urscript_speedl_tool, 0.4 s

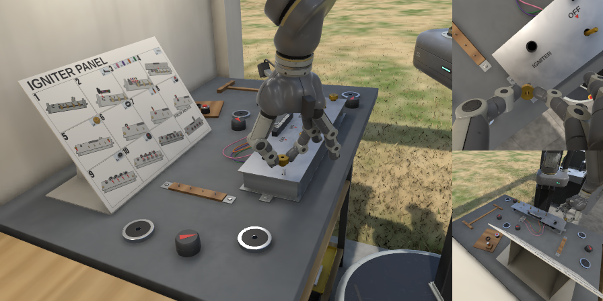R 84 333 616, -7 98 18, 93 0 36, 16, tips 0 -21 175, 30 96 176, 0 18 177, -30 96 176. Base. Camera 428, -3 46 89, 100 8 0

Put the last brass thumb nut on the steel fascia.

speedl(in_tool([-0.004, -0.001, 0.010, 0.00, -0.01, -0.03]), a=5)
rq_move(253)
set_thumb([0.000, -0.002, 0.002])
set_index([0.000, 0.000, 0.000])
set_middle([0.000, -0.002, -0.003])
set_ring([0.000, 0.000, 0.000])
set_base([0.000, 0.000, 0.000])
